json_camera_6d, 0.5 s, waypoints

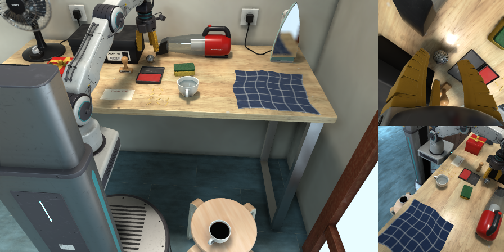R -188 -368 1307, 2 73 68, 78 42 -47, 67. Camera 1521, 0 -76 -65
{"arm": {"position": [-0.188, -0.368, 1.307], "rotation": [0.627, -0.540, 0.561, 0.779, 0.419, -0.467], "gripper": 0.067}}

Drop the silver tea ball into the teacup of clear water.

{"arm": {"position": [-0.188, -0.324, 1.348], "rotation": [0.627, -0.540, 0.562, 0.779, 0.418, -0.467], "gripper": 0.067}}
